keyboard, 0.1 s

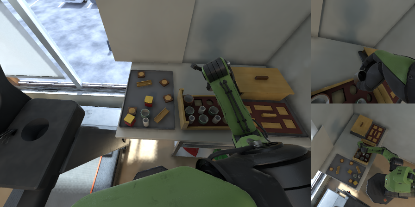R 281 491 427, 7 100 6, 72 -9 69, 31, tips 15 23 124, 24 69 125, 6 70 125, -11 43 56. Base. Camera 650, 0 84 54, 100 0 0

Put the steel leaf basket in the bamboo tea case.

> d8 f11 s4 e3 x15
